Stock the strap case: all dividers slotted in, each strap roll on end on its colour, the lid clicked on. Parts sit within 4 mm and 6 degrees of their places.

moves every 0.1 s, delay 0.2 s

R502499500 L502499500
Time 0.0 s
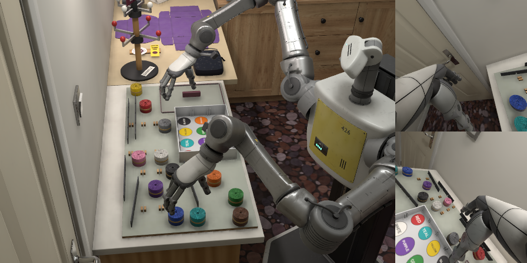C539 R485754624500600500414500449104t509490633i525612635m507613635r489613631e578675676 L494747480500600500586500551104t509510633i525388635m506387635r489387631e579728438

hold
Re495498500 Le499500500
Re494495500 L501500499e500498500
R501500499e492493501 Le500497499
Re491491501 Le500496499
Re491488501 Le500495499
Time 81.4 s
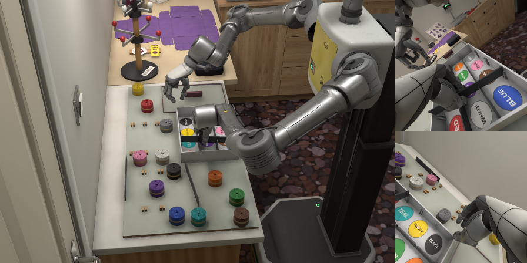C539 R481777646500600500404500471019t516533635i525569635m507568635r489544571e549730732 L507795602498600503509503400000t517458634i526444635m507444634r489454560e545721499

Lt502483494
Lt502484494m499508496
Lt501484494
Lt501484494
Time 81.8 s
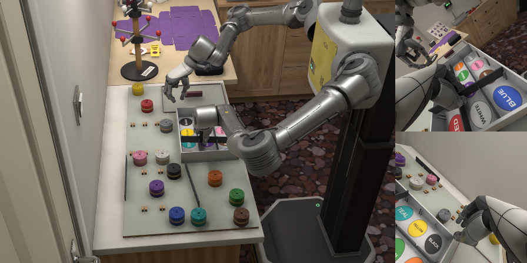C539 R481776646500600500404500471019t516533635i525569635m507568635r489544571e549729732 L507795601498600503510503401000t517458634i525444635m507443635r489454560e545721498

Lt501484494
L501496499501500499500t501484494
L501493499502500497500t501484494
L501492499502499496500t501484494
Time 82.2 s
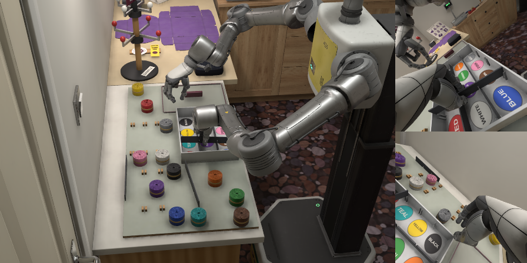C539 R481776646500600500404500471019t516533635i525569635m507568635r489544571e549729732 L507795601498600503510503401000t517458634i525444635m507443635r489454560e545721498

L501491499501499496500t501484494e495489502
L501492499501499496500t501484494
Lt501484494
L501496499500500498500t501484494
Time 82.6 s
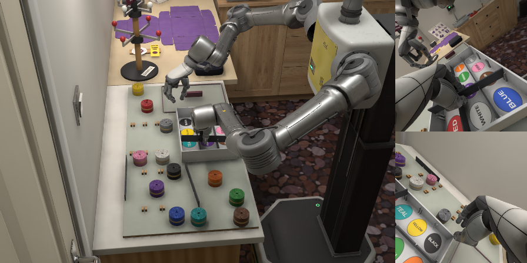C539 R481777646500600500404500471019t516533635i525569635m507568635r489544571e549729732 L508793601503600505511505401000t517458634i525444635m507443635r489454560e545718498

L501497499t501484494m499509495
Lt501484494
L501497499t501484495
R503500498500499500500t500503500m500498500 Lt501484494
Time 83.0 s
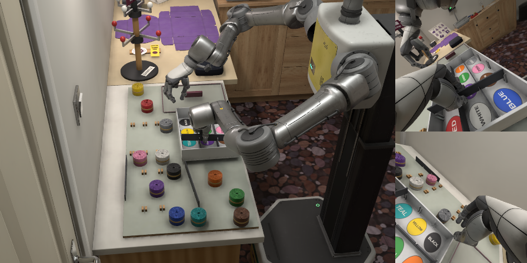C539 R481776646500600500404500471019t516533635i525569635m507568635r489544571e549729732 L508792601506600506511505401000t517458634i525444635m507444635r489454560e544717498

R511501493t501506500i500496500m500495500 L501499500t501484494m499508496
R521502487500498500500t501506500 L502501500t501484494
R529504482500497500500t501505500i500496500m500495500 L502502499t501483494
R533505479500496500500i500496500 L502502499t501484494
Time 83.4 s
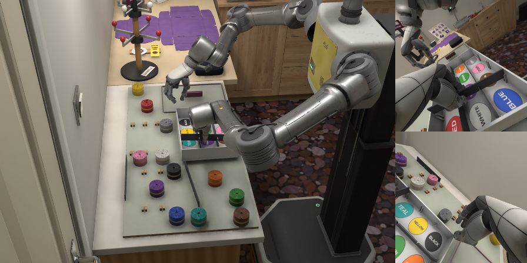C539 R482777645500600500405500470015t516536635i525568635m507566635r489544571e549730732 L507792601506600505511505401000t517458634i525444635m507444634r489454560e544716499

R534505477501496500500i500496500 L501502500t501484494
R534505477501496499500t500503499i500499500m500499499e497512490 L501502500t501484494
R534507478500496499500t500500499i500498500m500499500e498513489 L501501500t501483494
R532509480500497500500t500499500e500515489 L502500500t501484494
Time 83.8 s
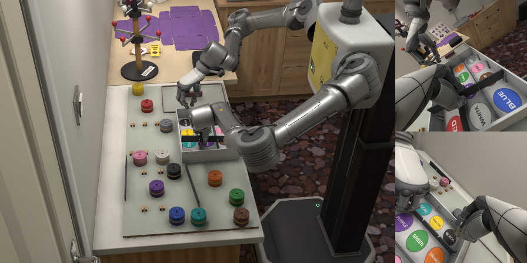C539 R494779638500600500406500466005t517541635i526562635m507561635r489544571e550735730 L508794601506600505511505401000t517458634i525444635m507444634r489454560e544718499

R524514485500498500500 L502499500t500484494
R514516491500498500500 Lt500484494
R506512497 Lt500484494
R502504499 Lt500484494
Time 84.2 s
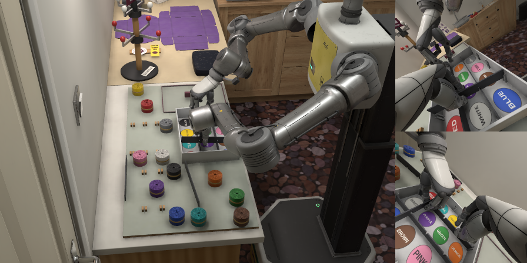C539 R506783630500600501408500462004t517540634i526560635m507560635r489544571e550741726 L508795601506600506511505401000t517458634i525444635m507444634r489454560e544718499

L501498500t500484494i499507497
Lt500484494
R501500500500499500500 L501499500t500488496i499506498m499506497
R502505501500495500500 Lt500496499i499502499m500502499
R503511502500490500500 L501497500t500501500i499500500m500499500
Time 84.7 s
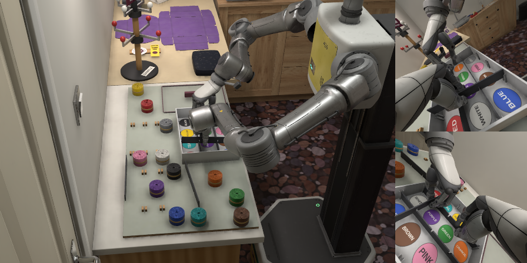C539 R508786629500600501408500461004t517540634i526560635m507560635r489544571e551744725 L508795601506600506511505401000t517458634i526444635m507444634r489454560e544718499

R503515502500486500500 Li499499500
R503517503500485500500 Li500499500m500499500
R502520502499488500500 Lt500500499i500499500m500499500
R502521501499493500500 L503498499500500501500t500502500i500497500m500497500
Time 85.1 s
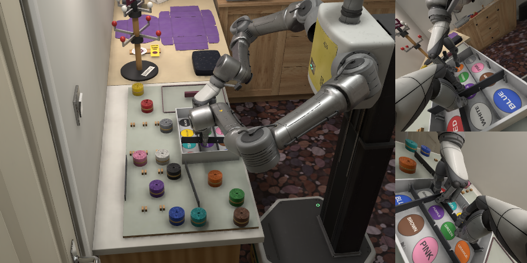C539 R508791629500600501415501447004t517540634i526560635m507560635r489544571e553742728 L508795601506600506511505401002t517461635i525443636m507443635r489454560e544718499

R502519500500497500500 L510496499499500505500t499506500i500492500m500493500r500501503
R501514499500499500500 L517493500499501508500t499507500i500490500m500491500r500501506
R501507500 L521492500499502510500t499504500r500501506
Rm500503501 L519493500499502510500m500496501r500501506
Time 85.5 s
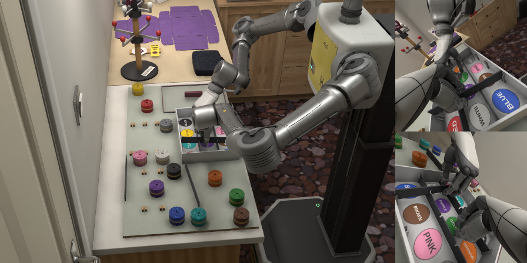C539 R509800630500600501420501439003t517540634i526560635m507559635r489544571e556743729 L510794601502600505511504401010t516464635i525438635m507437635r489454561e545718498

L512496500r500501505
Rm500504501 L504498500500501502500r500501504
hold
Rm500505502 Lr500501501
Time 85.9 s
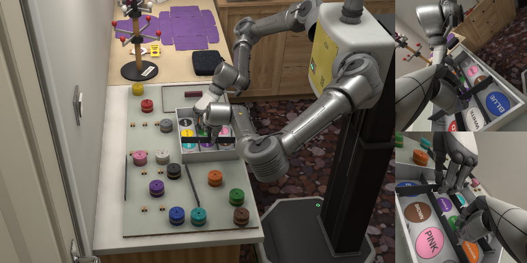C539 R509801630500600500421500439003t517540635i526560635m507558635r489544571e557744729 L515791601491600504509504400019t516467635i525432635m507432635r489456569e549722494

R500500500500499500500 Lt500497500i501502500m499502500r500500501
R499500500500492500500m500506502 Lt501494500i501505500m499506500
R499499500500484499500 L500499499i500505500
R499499500501477499500m500506502 Lt501495500i500506500m500506500
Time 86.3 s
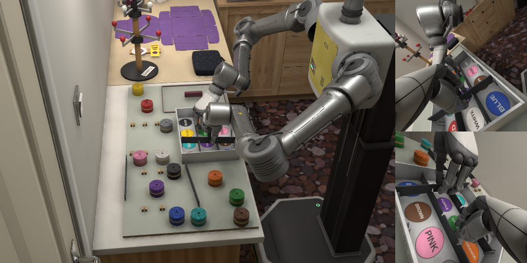C539 R509801630500600500422500438003t517540634i526560635m507559635r489544571e557744730 L515791601491600504508504400016t516465635i526433636m507433636r489457571e549722494

R500500500500473499500 L500500500t501495500i500506500m500506500
R500499501500472500500e479461504 L501500500t501495500i500506500m500506500
R501499501500475500500m501503501 Lt501495500i500506500m500506500
R501499501500481500500m501502501 Lt500497499i499503499m500502499
